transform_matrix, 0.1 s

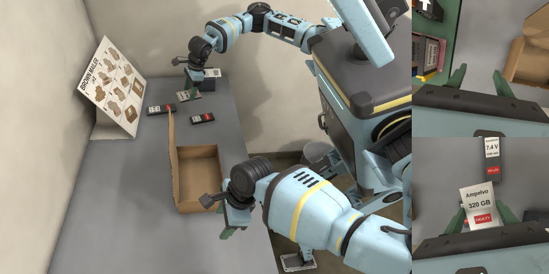R 576 -335 119, 25 6 -97, 28 -96 1, 69. L 503 289 154, 26 1 -97, 3 -100 0, 60. Base. Camera 567 600 801, -5 -69 -72, -100 7 0
right matrix: 0.927 0.280 0.250 0.576 0.273 -0.960 0.060 -0.335 0.257 0.012 -0.966 0.119; gripper: 0.069
left matrix: 0.965 0.030 0.259 0.503 0.029 -1.000 0.007 0.289 0.259 0.001 -0.966 0.154; gripper: 0.060
base: 0.000 0.000 0.000

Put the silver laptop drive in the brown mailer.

right matrix: 0.865 0.442 0.236 0.557 0.430 -0.897 0.103 -0.283 0.257 0.012 -0.966 0.119; gripper: 0.059
left matrix: 0.965 0.030 0.259 0.503 0.029 -1.000 0.006 0.289 0.259 0.001 -0.966 0.154
